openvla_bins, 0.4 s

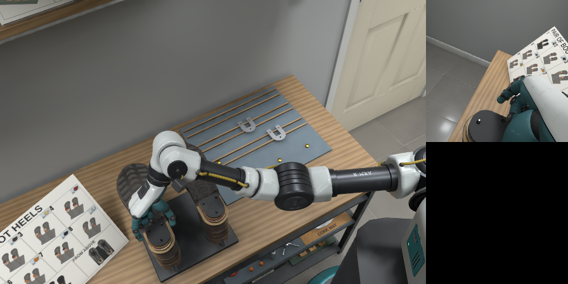R -144 220 972, 22 79 57, -89 41 -21, 49, tips 17 4 125, 15 91 126, 6 44 72, -10 41 63, -21 39 55. Base. Camera 1956, -7 -59 -81

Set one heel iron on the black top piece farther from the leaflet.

128 127 126 128 128 128 131 127 128 128 128 128 128 128 128 128 128 128 130 128 128 130 128 128 128
